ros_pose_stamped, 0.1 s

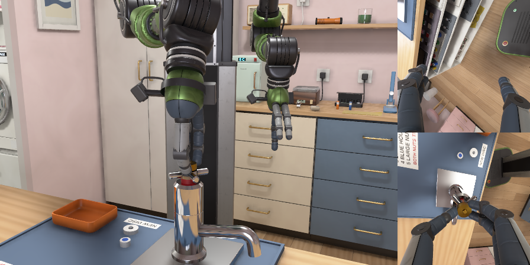R 665 3 188, -21 2 -98, -97 13 21, 17, tips 0 -18 145, 12 17 146, -12 16 147. L 254 220 121, 44 0 -90, -90 0 -44, 126, tips 0 75 145, 12 -74 147, -12 -74 147. Base. Camera 1268 41 375, -97 -3 -22, -3 100 0
right_pose: {position: {x: 0.6647, y: 0.0032, z: 0.1876}, orientation: {x: 0.655, y: -0.748, z: -0.076, w: 0.071}}
right_gripper: {position: 0.0170}
right_thumb: {thumb_x: 0.0000, thumb_y: -0.0179, thumb_z: 0.1446}
right_index: {index_x: 0.0115, index_y: 0.0167, index_z: 0.1463}
right_middle: {middle_x: -0.0115, middle_y: 0.0157, middle_z: 0.1466}
left_pose: {position: {x: 0.2539, y: 0.2204, z: 0.1214}, orientation: {x: -0.689, y: 0.689, z: -0.160, w: 0.159}}
left_gripper: {position: 0.1261}
left_thumb: {thumb_x: 0.0000, thumb_y: 0.0752, thumb_z: 0.1454}
left_index: {index_x: 0.0115, index_y: -0.0741, index_z: 0.1465}
left_middle: {middle_x: -0.0115, middle_y: -0.0741, middle_z: 0.1465}
base: {forward: 0.0000, left: 0.0000, turn_left: 0.000}

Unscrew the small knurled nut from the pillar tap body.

right_pose: {position: {x: 0.6660, y: 0.0042, z: 0.1876}, orientation: {x: 0.773, y: -0.627, z: -0.061, w: 0.074}}
right_gripper: {position: 0.0022}
right_thumb: {thumb_x: 0.0000, thumb_y: -0.0054, thumb_z: 0.1399}
right_index: {index_x: 0.0115, index_y: 0.0075, index_z: 0.1427}
right_middle: {middle_x: -0.0115, middle_y: 0.0065, middle_z: 0.1438}
left_pose: {position: {x: 0.2538, y: 0.2204, z: 0.1214}, orientation: {x: -0.689, y: 0.689, z: -0.160, w: 0.158}}
base: {forward: -0.0001, left: 0.0000, turn_left: 0.000}
